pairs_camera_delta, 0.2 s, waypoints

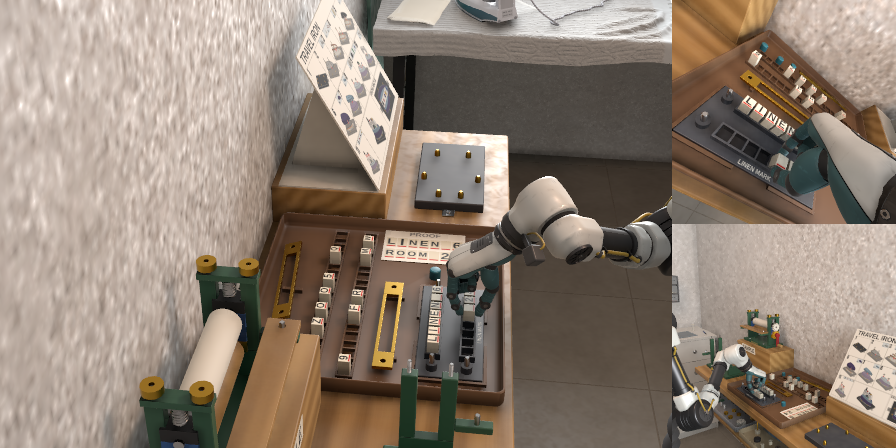R 216 138 1584, 1 84 53, -99 -7 12, 6, tips 15 31 124, 16 60 126, 7 45 63, -10 43 56, -22 42 51. Base. Camera 1874, -1 -84 -54

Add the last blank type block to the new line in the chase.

position x=+0 y=-2 z=-1 rotation rx=+0.0 ry=+0.1 rz=-0.1 grip=+3 thumb thumb_x=+0 thumb_y=-3 thumb_z=+0 index index_x=-1 index_y=+3 index_z=+0 middle middle_x=+0 middle_y=+0 middle_z=+1 ring ring_x=+0 ring_y=-1 ring_z=+0 little little_x=+0 little_y=+0 little_z=+0 | base forward=+0 left=+0 turn_left=+0.0
